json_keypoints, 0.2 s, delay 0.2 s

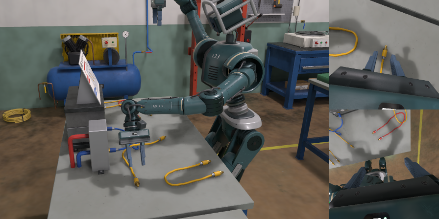R 347 -231 1368, 0 0 -100, 0 -100 0, 110. L 563 435 927, -2 50 -87, 100 5 1, 36. Base. Camera 688 1404 1517, -21 -91 -36, -97 23 1
{"right": {"points": [346.9, -230.5, 1487.9, 347.2, -165.5, 1367.9, 347.0, -295.5, 1367.8]}, "left": {"points": [564.9, 375.7, 1031.3, 591.0, 436.9, 927.5, 534.9, 434.0, 926.9]}, "base": [0.0, 0.0, 0.000]}

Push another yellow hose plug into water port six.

{"right": {"points": [346.9, -230.6, 1487.8, 347.1, -165.5, 1367.8, 346.9, -295.5, 1367.8]}, "left": {"points": [571.2, 376.0, 1016.3, 597.8, 437.5, 912.8, 541.7, 434.5, 911.9]}, "base": [-0.3, 0.0, 0.000]}
